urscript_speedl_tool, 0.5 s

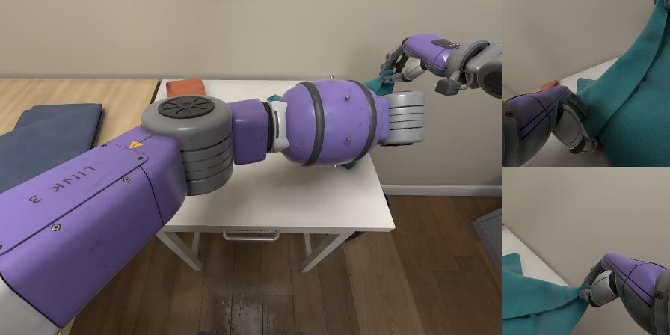R 310 310 454, -11 91 41, -23 -42 87, 0, tips 17 45 123, 20 62 126, 4 58 125, -13 54 122. L 152 418 352, -6 99 8, 57 10 -82, 46, tips 14 -17 124, 21 -78 125, 4 -78 125, -13 -78 122. Base. Head 0 56. Camera 1216, 0 83 56, 100 0 0

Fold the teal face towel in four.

speedl(in_tool([0.000, 0.000, 0.000, 0.00, 0.00, 0.00]), a=5) # right
rq_move(255) # right
set_thumb([0.000, 0.000, 0.000]) # right
set_index([0.000, 0.000, 0.000]) # right
set_middle([0.000, 0.000, 0.000]) # right
set_ring([0.000, 0.000, 0.000]) # right
speedl(in_tool([0.001, -0.006, 0.001, 0.00, 0.00, 0.00]), a=5) # left
rq_move(186) # left
set_thumb([0.000, -0.013, -0.001]) # left
set_index([0.000, 0.009, 0.000]) # left
set_middle([0.000, 0.011, 0.000]) # left
set_ring([0.000, 0.009, 0.000]) # left
set_base([0.000, 0.000, 0.000])
set_head([0.00, 0.00])
